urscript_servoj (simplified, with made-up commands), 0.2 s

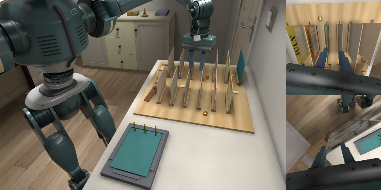R joints 3 108 29 129 -55 101 -132, 271 -316 316, 0 0 -100, 0 100 0, 40. L joints 119 56 -123 97 -75 79 132, 476 321 171, 1 -1 -100, -99 -12 -1, 32. Torso joints 422. Base. Camera 768 -346 521, -54 62 -56, 78 63 -6
right: servoj([0.0521, 1.8892, 0.5119, 2.2599, -0.9553, 1.7657, -2.3124])
right: rq_move(163)
left: servoj([2.0719, 0.9725, -2.1509, 1.6862, -1.3104, 1.3815, 2.2969])
left: rq_move(182)
set_torso([0.422])
set_base([0.000, 0.000, 0.0000])

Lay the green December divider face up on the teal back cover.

right: servoj([0.0531, 1.8886, 0.5120, 2.2590, -0.9552, 1.7676, -2.3131])
left: servoj([2.0594, 0.9936, -2.1646, 1.6556, -1.3222, 1.3713, 2.4690])
